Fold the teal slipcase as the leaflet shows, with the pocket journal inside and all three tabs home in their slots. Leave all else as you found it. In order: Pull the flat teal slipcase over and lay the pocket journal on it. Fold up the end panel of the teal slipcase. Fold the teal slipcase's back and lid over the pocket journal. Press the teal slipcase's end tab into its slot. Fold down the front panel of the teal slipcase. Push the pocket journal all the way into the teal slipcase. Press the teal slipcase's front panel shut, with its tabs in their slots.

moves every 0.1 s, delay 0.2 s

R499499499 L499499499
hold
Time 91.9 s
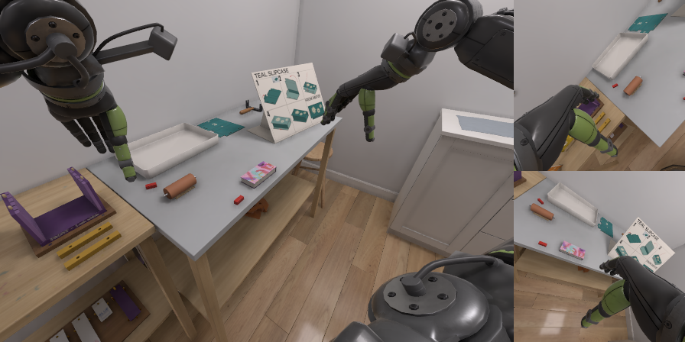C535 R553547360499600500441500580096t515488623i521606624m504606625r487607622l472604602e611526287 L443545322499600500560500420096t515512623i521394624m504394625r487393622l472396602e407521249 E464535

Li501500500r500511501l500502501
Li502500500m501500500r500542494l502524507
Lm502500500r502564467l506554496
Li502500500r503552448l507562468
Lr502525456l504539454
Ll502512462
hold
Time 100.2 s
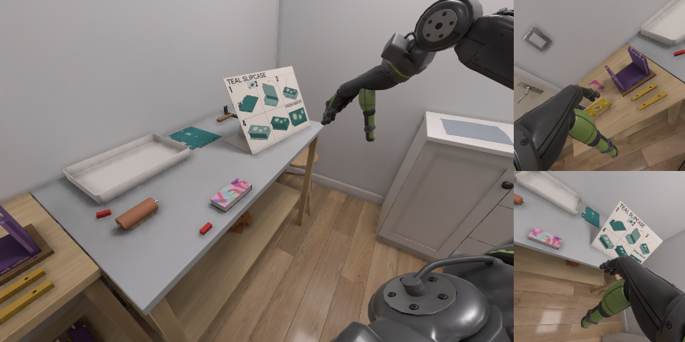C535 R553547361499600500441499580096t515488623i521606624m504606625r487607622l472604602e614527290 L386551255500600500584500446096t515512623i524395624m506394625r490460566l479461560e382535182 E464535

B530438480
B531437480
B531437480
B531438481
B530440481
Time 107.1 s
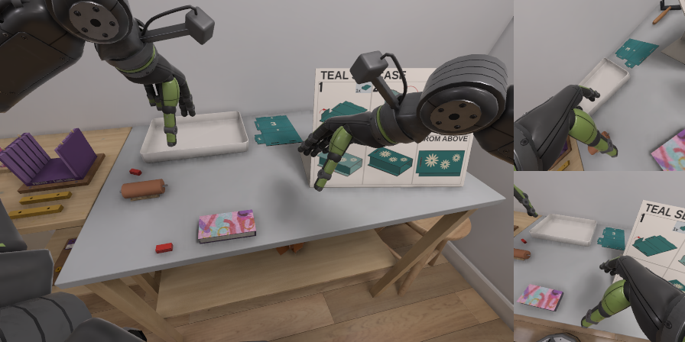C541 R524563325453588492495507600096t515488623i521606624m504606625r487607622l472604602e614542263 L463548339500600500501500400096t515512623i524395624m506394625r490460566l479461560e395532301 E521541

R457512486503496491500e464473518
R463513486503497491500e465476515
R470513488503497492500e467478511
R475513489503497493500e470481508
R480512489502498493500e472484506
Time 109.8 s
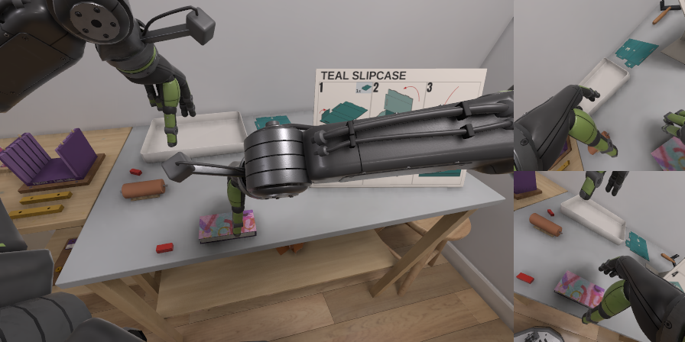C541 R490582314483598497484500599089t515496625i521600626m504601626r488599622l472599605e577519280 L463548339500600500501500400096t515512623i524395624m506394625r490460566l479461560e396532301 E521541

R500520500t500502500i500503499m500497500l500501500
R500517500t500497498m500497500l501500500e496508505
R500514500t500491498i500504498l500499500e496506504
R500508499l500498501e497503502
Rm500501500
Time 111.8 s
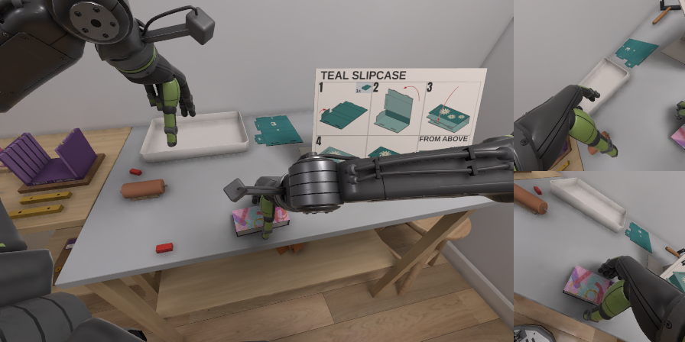C541 R504595319483598497482500598081t515499625i521595625m504595626r488596622l472596606e589527278 L463548339500600500501500400096t515512623i524395624m506394625r490460566l479461560e396532301 E521541

R501502499t500504500
R501503499t500504500i500497500m500499500r500498500
R501503499t500512500i500493500m500497499e498499501
R500503499t500500499i500501500m500500499
R500502499t500497500i500502500
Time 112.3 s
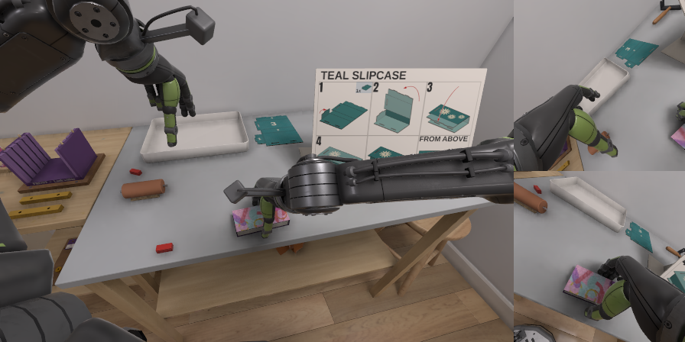C541 R504596319483599497482500598072t515503625i521590625m504590626r488591622l472592608e589527279 L463548339500600500501500400096t515512623i524395624m506394625r490460566l479461560e396532301 E521541

R500503499i500504500m500502501
R501499499t500497500
hold
R500499499m500502501
hold
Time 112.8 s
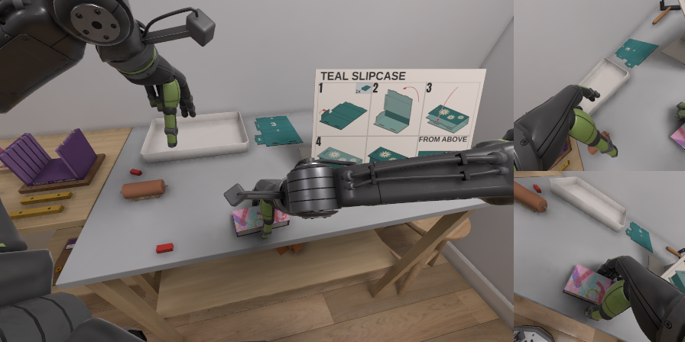C541 R504597319483599497482500598072t515503625i521590625m504590625r488591622l472592608e588527279 L463549339500600500501500400096t515512623i524395624m506394625r490460566l479461560e396533301 E521541

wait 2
R501498499t500512500i500488500m500489500r500488500l501486501 Lt500489501i500515501m500512500
R501497499m500488500
R500497499t500512500i500488500m500488500r500488500l500487500 Lt500487501m500512500
Rt500499500i500501500m500500499r500495500l500501500 Lt500495500
Rt500517498i500494499m500499499r500498500l500499500 Lm500501500
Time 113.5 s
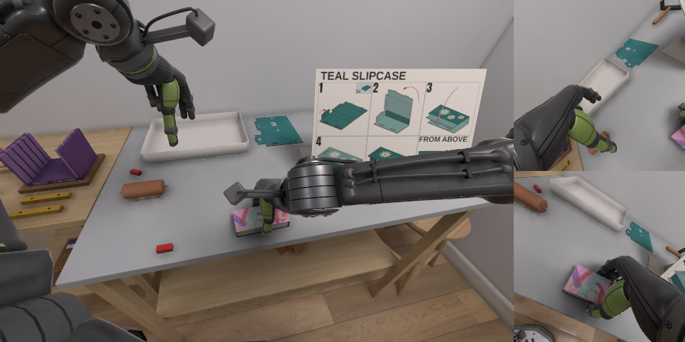C541 R504596319483599497482500598055t515511625i521581625m504581626r488581622l473580609e588527279 L463549339500600500501500400081t515502624i524409626m506404625r490460566l479461560e396533301 E521541

Rt501535492i500485497m500494498r500497499 L502499500t500491501i500505501m500504500r500499499l500500499
Rt503546486i500477495m500489497r500493499l500498500 L506502508500499500500t500499500i500501500m501500500r500499500l501500500
R501496499t503543487m500488497l500497500 L512507518500498500500t500491500i500504500m500504500r500499499l500500499
R503487500t503544486i499472494m501485497r501492499 L519511529500497500500t500502499i500497499m500501500r500500501l500500501
R505477501t502544485 L524514537500496500500m500501500
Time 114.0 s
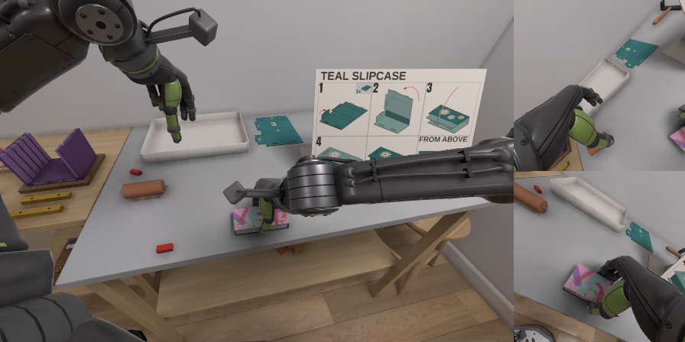C541 R504596319483599497482500598052t517514624i521580625m504581625r487580622l472580609e589527279 L465549342500600500502500400069t515495625i524412626m506409625r490460566l479461559e398532304 E521541

R510467503500502500500t501545485r501492499l501497500 L526516541501495500500i500497500m500499500
R515461505500504500500i500473494 L527517543501495500500e529497520
R523463511500509500500 L527517543501495500500
R530469517500514500500e509484485 L527517543501495500500
R534474520500516500500 L527518542501495500500
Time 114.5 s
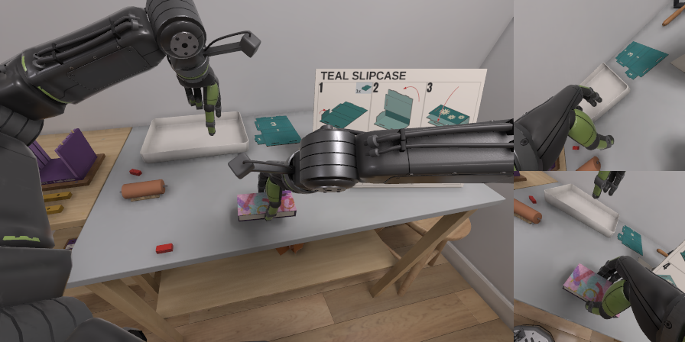C541 R509581321483598497487500599051t518513625i521579625m504579625r487578622l473577609e593519272 L478558364500600499510499400071t515496624i524410625m506410625r490460566l478461560e413531315 E521541

R534477519500516500500 L526518541501496500500
R527482514500513500500t500546485 L525519538501497500500
R519487510501509500500 L523519536501497499500
R509493504501505499500 L522520533e533507510
Rt499545485i500474494 L521521530
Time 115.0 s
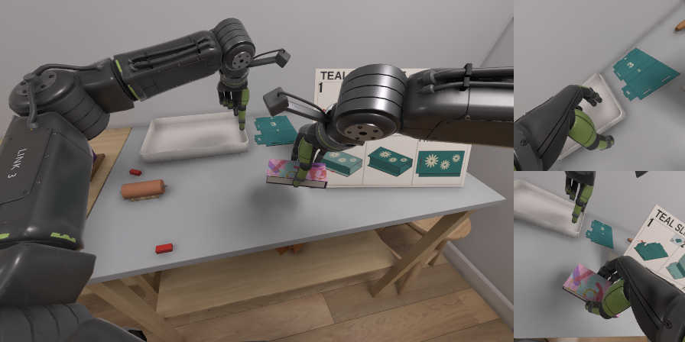C541 R524569331482598502514501599051t517513625i521579625m504579625r487578622l473578609e597515266 L491569386499600499517499401071t515496624i524410625m506410625r490460566l478461560e432535324 E521541

L520521528
R500499499 L519521527
L516517522
L511511515
L506505507
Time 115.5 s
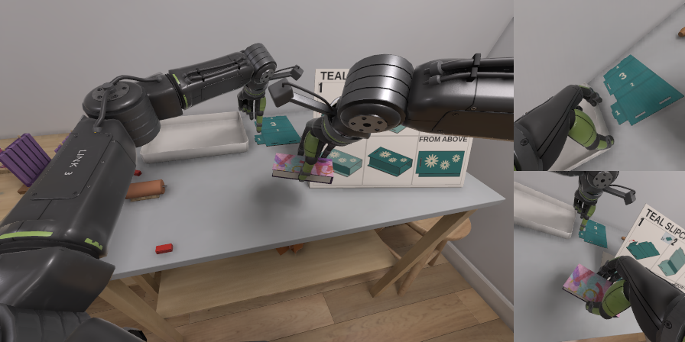C541 R526568332483599503516500599051t517513625i521579625m504579625r487578622l473578609e596514266 L502581403500600499518499402071t515496624i524410625m506410625r490460566l478461560e450540328 E521541

Rt499544485i499475494m500487497
hold
hold
hold
R501499499t499545485
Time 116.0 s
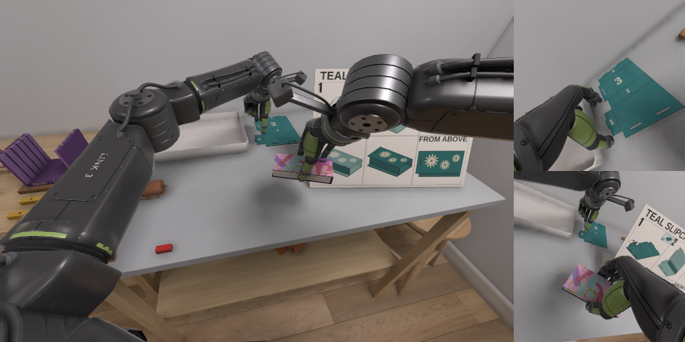C541 R526568332483599503516500599051t516513624i521579625m504579625r487578622l473578609e596514266 L504583406500600500518500402071t515496624i524410625m506410625r490460566l478461560e453542328 E521541

L500498498
L500497498
L500497498
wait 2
L499506499500500501500
L498513500500500502500
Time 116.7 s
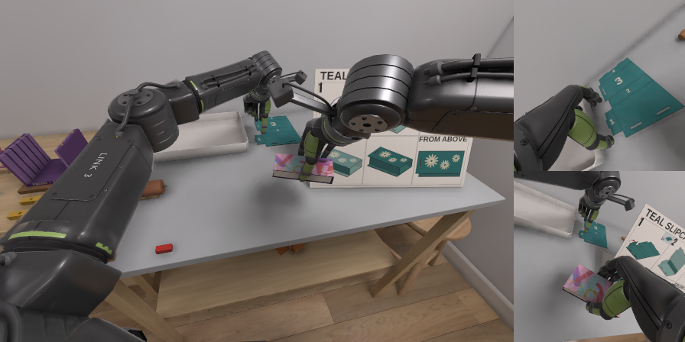C541 R526568332483599503516500599051t516513624i521579625m504579625r487578622l473578609e596514266 L504583406500600500518500402071t515496624i524410625m506410625r490460566l478461560e453541328 E521541

L497517500500500502500
L498517500
L499516499500500501500
L500512498
L501505498
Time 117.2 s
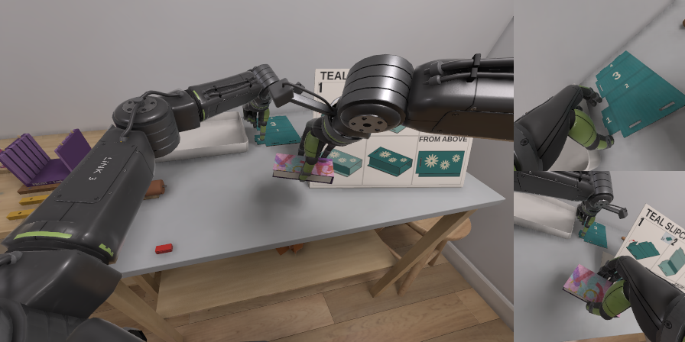C541 R526568332483599503516500599051t516513624i521579625m504579625r487578622l473578609e596514266 L503591406498600500518500402071t515496624i524410625m506410625r490460566l478461560e453545328 E521541

L500501499
hold
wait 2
L500500499
L500501499
L501502499
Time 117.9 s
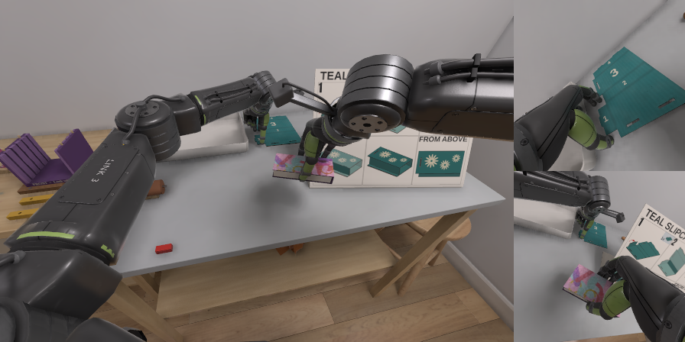C541 R526568332483599503516500599051t516513624i521579625m504579625r487578622l473578609e596514266 L503594406497600499518500402071t515496624i524410625m506410625r490460566l478461560e453547329 E521541

L501502499
L500502499
L500502499
Rt498545485l500498500 L500502499e502498500
L500502499
